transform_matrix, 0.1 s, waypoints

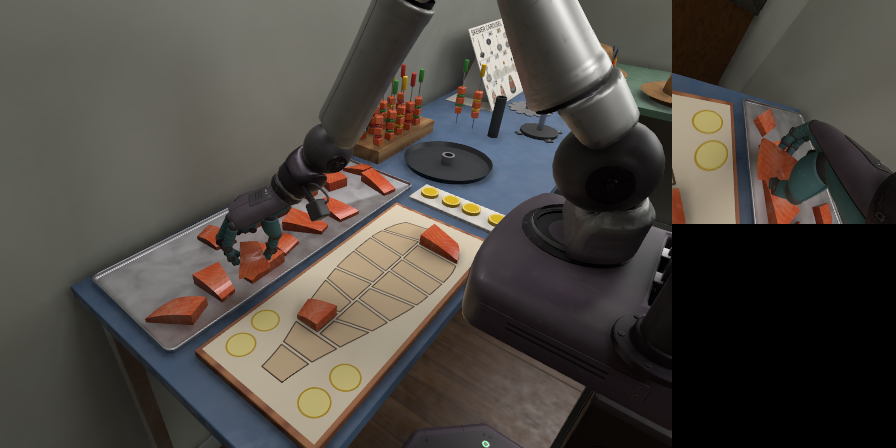R 497 214 92, 15 0 -99, 62 78 9, 37, tips 15 20 125, 24 72 125, 6 72 125, -10 41 62, -21 40 56. Base. Camera 21 580 571, 51 -64 -57, -77 -63 2
matrix: -0.769 0.621 0.151 0.497 0.629 0.778 -0.001 0.214 -0.118 0.094 -0.988 0.092; gripper: 0.037; thumb: 0.015 0.020 0.125; index: 0.024 0.072 0.125; middle: 0.006 0.072 0.125; ring: -0.010 0.041 0.062; little: -0.021 0.040 0.056
base: 0.000 0.000 0.000

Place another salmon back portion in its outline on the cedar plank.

matrix: -0.448 0.855 0.262 0.444 0.886 0.463 0.005 0.184 -0.118 0.235 -0.965 0.092; gripper: 0.023; thumb: 0.015 0.024 0.124; index: 0.024 0.070 0.125; middle: 0.006 0.071 0.125; little: -0.021 0.040 0.055
